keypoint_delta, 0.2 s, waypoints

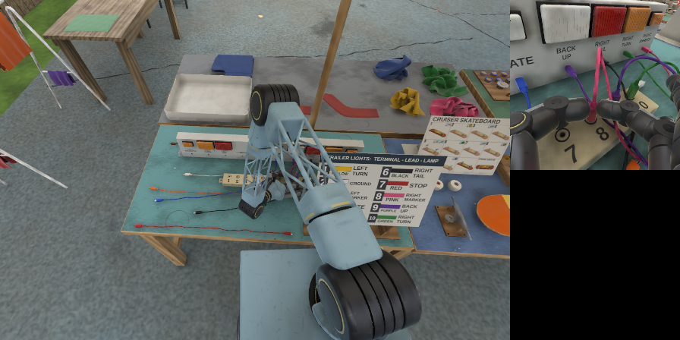R 166 998 621, 65 29 70, 75 -7 -66, 5, tips 0 -17 157, 30 95 176, 0 11 160, -30 99 175. Base. Head -2 57. Camera 1909, 0 83 55, 100 0 0

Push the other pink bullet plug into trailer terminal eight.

R502504501504500496496500503t500508496i500499500m500485492r500500500 E500500
